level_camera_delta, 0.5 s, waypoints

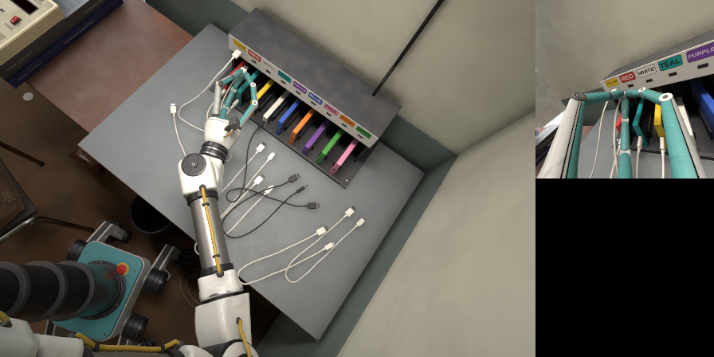R -6 693 488, 26 3 96, 56 81 -18, 4, tips 0 -8 198, 7 3 198, -9 6 198. Base. Camera 841, 8 95 31, 100 -8 0

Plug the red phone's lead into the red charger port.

R509501512500512514496t500505499i494497498m506496498 B500500500
